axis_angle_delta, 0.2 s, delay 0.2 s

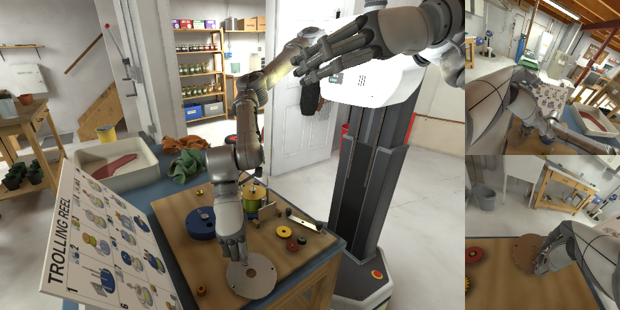R 674 217 49, -16 7 -98, 50 87 -2, 0, tips 18 40 122, 21 60 124, 7 47 78, -11 43 69. L 538 256 468, 34 -78 -52, -94 -34 -11, 104, tips 9 10 133, 25 -112 135, 6 -113 135, -11 -113 131. Base. Camera 852 558 498, -39 -82 -43, -89 44 -4

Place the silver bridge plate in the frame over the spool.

right position: 0.0 0.1 0.6; thumb: 0.2 1.8 -0.7; index: 0.2 -1.7 -1.0; middle: 0.0 0.0 -0.4; ring: 0.0 0.0 -0.4
left position: 0.0 0.0 0.0
base: 0.0 0.0 0.0
